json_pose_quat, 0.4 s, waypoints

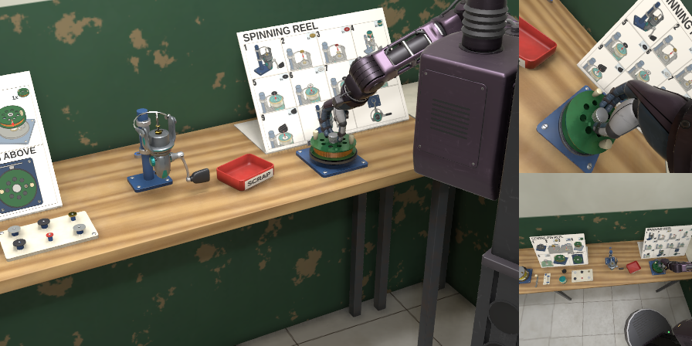R 507 -229 832, 0 0 -100, 97 -25 0, 26, tips 12 20 104, 20 59 105, 5 58 105, -8 34 55, -18 33 49. Base. Camera -490 1082 1620, 60 -64 -48, -73 -68 -2
{"arm": {"position": [0.507, -0.229, 0.832], "rotation": [0.002, -0.789, -0.614, -0.001], "gripper": 0.026, "thumb": [0.012, 0.020, 0.104], "index": [0.020, 0.059, 0.105], "middle": [0.005, 0.058, 0.105], "ring": [-0.008, 0.034, 0.055], "little": [-0.018, 0.033, 0.049]}, "base": [0.000, 0.000, 0.000]}

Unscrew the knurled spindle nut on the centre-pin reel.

{"arm": {"position": [0.506, -0.228, 0.830], "rotation": [-0.001, -0.977, -0.214, 0.001], "thumb": [0.013, 0.020, 0.104]}}
